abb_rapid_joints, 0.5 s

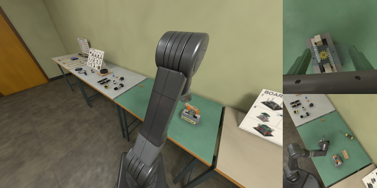R joints 41 27 105 -128 -48 -114, 520 -172 134, 53 32 -79, 58 -81 6, 75. Torso joints 443. Base. Camera -83 0 618, 79 1 -61, 1 -100 0
MoveAbsJ [40.8,26.7,105.1,-128.3,-48.1,-113.7], vmax, fine, tool0;
g_MoveTo 74.9;
Set_torso [443.4];
Set_base [0.0,0.0,0.0];

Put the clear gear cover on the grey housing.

MoveAbsJ [39.3,34.5,101.9,-134.1,-53.6,-122.2], vmax, fine, tool0;
g_MoveTo 65.1;
Set_base [-0.2,-0.1,0.0];
